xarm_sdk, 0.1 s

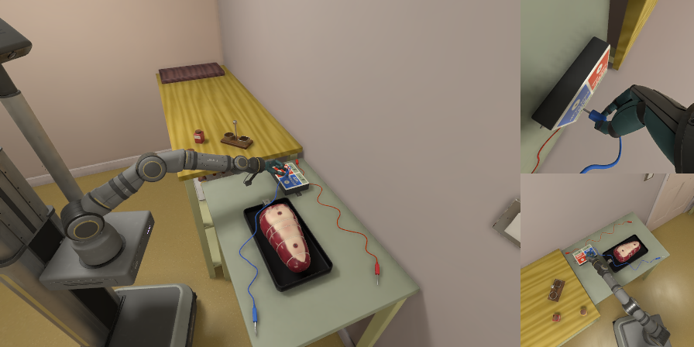R 745 275 91, 87 -30 -39, 33 94 0, 3, tips 13 28 104, 13 50 106, 6 38 53. Base. Camera 598 -573 772, 3 78 -63, 100 -6 -2
arm.set_servo_cartesian([744.8, 275.2, 91.0, 179.7, 67.2, 160.7])
arm.set_gripper_position(36)
arm.move_thumb(13.3, 27.8, 104.4)
arm.move_index(13.1, 49.5, 105.6)
arm.move_middle(5.6, 38.2, 53.1)
base.move(0.0, 0.0, 0.0)

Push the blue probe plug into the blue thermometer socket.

arm.set_servo_cartesian([746.1, 276.4, 87.2, 179.5, 68.1, 161.6])
arm.set_gripper_position(0)
arm.move_thumb(13.3, 31.9, 103.4)
arm.move_index(14.2, 44.2, 104.3)
arm.move_middle(5.6, 37.1, 54.6)
